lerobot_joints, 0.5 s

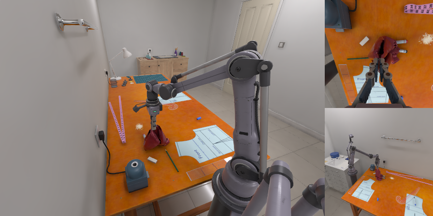R joints 6 17 119 0 89 -60, 442 -50 182, 1 -1 -100, 81 -59 1, 3. Camera 53 406 633, 51 -71 -49, -81 -58 0
{"j1.pos": 6.3, "j2.pos": 16.7, "j3.pos": 119.0, "j4.pos": -0.3, "j5.pos": 89.2, "j6.pos": -60.3, "grip.pos": 3}

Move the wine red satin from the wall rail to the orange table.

{"j1.pos": -0.6, "j2.pos": 20.2, "j3.pos": 142.6, "j4.pos": -0.3, "j5.pos": 89.4, "j6.pos": -53.5, "grip.pos": 5}
